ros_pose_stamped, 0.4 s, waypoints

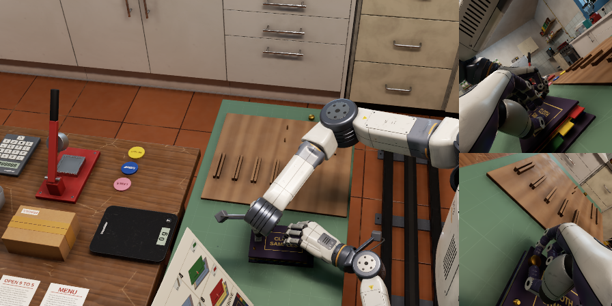R 549 -204 25, 0 -1 -100, 15 -99 1, 6, tips 17 32 107, 20 61 109, 6 45 63, -11 42 56, -22 42 51. L 444 -179 49, 63 -30 -71, -64 31 -70, 14, tips 15 -33 123, 21 -62 126, 4 -62 125, -12 -63 122, -28 -65 109. Base. Camera 378 762 1304, 17 -69 -71, -98 -20 -4
right_pose: {position: {x: 0.5488, y: -0.2040, z: 0.0250}, orientation: {x: 0.997, y: 0.073, z: -0.001, w: 0.003}}
right_gripper: {position: 0.0061}
right_thumb: {thumb_x: 0.0169, thumb_y: 0.0319, thumb_z: 0.1069}
right_index: {index_x: 0.0202, index_y: 0.0609, index_z: 0.1090}
right_middle: {middle_x: 0.0063, middle_y: 0.0450, middle_z: 0.0627}
right_ring: {ring_x: -0.0105, ring_y: 0.0425, ring_z: 0.0557}
right_little: {little_x: -0.0219, little_y: 0.0419, little_z: 0.0507}
left_pose: {position: {x: 0.4438, y: -0.1794, z: 0.0493}, orientation: {x: -0.491, y: 0.784, z: -0.321, w: 0.203}}
left_gripper: {position: 0.0143}
left_thumb: {thumb_x: 0.0153, thumb_y: -0.0329, thumb_z: 0.1235}
left_index: {index_x: 0.0210, index_y: -0.0624, index_z: 0.1258}
left_middle: {middle_x: 0.0041, middle_y: -0.0619, middle_z: 0.1253}
left_ring: {ring_x: -0.0125, ring_y: -0.0631, ring_z: 0.1217}
left_little: {little_x: -0.0275, little_y: -0.0646, little_z: 0.1092}
base: {forward: 0.0000, left: 0.0000, turn_left: 0.000}

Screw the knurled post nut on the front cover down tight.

right_pose: {position: {x: 0.5524, y: -0.2051, z: 0.0246}, orientation: {x: 0.986, y: 0.166, z: -0.001, w: 0.003}}
right_gripper: {position: 0.0169}
right_thumb: {thumb_x: 0.0160, thumb_y: 0.0239, thumb_z: 0.1072}
right_index: {index_x: 0.0169, index_y: 0.0688, index_z: 0.1083}
right_middle: {middle_x: 0.0063, middle_y: 0.0440, middle_z: 0.0677}
right_ring: {ring_x: -0.0096, ring_y: 0.0409, ring_z: 0.0598}
right_little: {little_x: -0.0214, little_y: 0.0399, little_z: 0.0527}
left_pose: {position: {x: 0.4461, y: -0.1782, z: 0.0376}, orientation: {x: -0.492, y: 0.786, z: -0.314, w: 0.203}}
left_gripper: {position: 0.0414}
left_thumb: {thumb_x: 0.0124, thumb_y: -0.0063, thumb_z: 0.1261}
left_index: {index_x: 0.0210, index_y: -0.0626, index_z: 0.1259}
left_ring: {ring_x: -0.0125, ring_y: -0.0637, ring_z: 0.1218}
base: {forward: 0.0000, left: -0.0001, turn_left: 0.000}
